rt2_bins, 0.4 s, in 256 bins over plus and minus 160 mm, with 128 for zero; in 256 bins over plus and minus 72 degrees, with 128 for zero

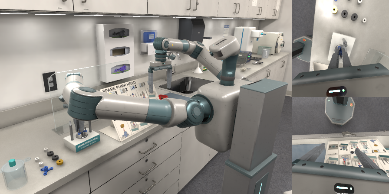R 435 79 235, 0 0 -100, 0 100 0, 128. L 500 561 90, 0 0 -100, 82 57 0, 14. Base. Camera -479 891 615, 75 -57 -34, -61 -79 0

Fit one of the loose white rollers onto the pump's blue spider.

0 128 128 128 128 128 128 0 128 128 141 128 128 128 206 128 128 128
